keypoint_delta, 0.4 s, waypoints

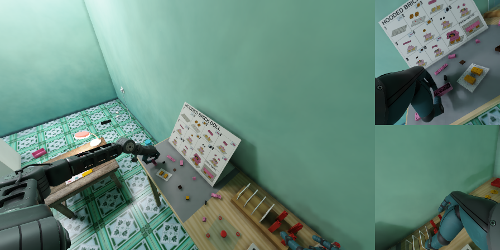R 306 494 106, -5 63 78, 99 12 -3, 50, tips 15 0 124, 15 87 121, 7 44 74, -10 40 66. L -207 759 538, 3 100 -5, -77 -1 -63, 3, tips 18 -33 106, 19 -59 108, 7 -44 63, -10 -43 56. Base. Head 51 41. Camera 1540, 0 66 75, 100 0 0

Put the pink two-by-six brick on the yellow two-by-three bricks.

R484542527486477500434485511t501518482i502483487m500500500r500500500 L541473474551483444541485441t501496498i501505497m500500500r500500500 B500500500
